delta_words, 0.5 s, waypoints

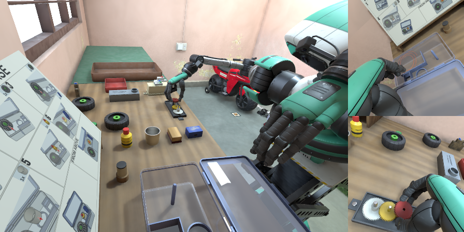R 38 396 816, 4 95 -31, -98 -1 -18, 29, tips 14 24 125, 23 68 125, 6 69 125, -10 42 57, -22 41 53. L 227 214 273, 1 100 0, 92 -1 39, 96, tips 15 12 123, 21 -106 124, 4 -106 125, -13 -107 122, -28 -104 102. Base. Camera 452, 4 52 85, 100 -8 0

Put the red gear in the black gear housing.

R down 20 close 15t501508499i500495499m500497499r500499501l500500500 L right 0 B500500500
